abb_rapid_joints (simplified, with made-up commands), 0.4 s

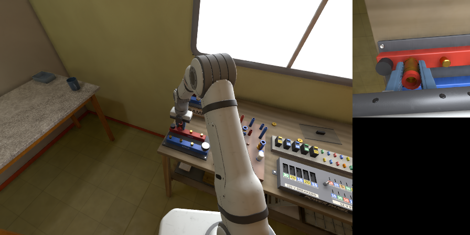R joints -18 46 95 0 40 35, 608 177 43, -1 0 -100, -30 -95 1, 26. Torso joints 574. Base. Camera 4 157 743, 69 5 -72, 8 -100 0
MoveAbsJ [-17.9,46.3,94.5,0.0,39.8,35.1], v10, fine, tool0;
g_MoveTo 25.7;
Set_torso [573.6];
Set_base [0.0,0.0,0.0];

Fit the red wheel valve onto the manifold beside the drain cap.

MoveAbsJ [-18.0,47.8,94.2,-0.1,38.7,35.3], v20, fine, tool0;
g_MoveTo 0.2;
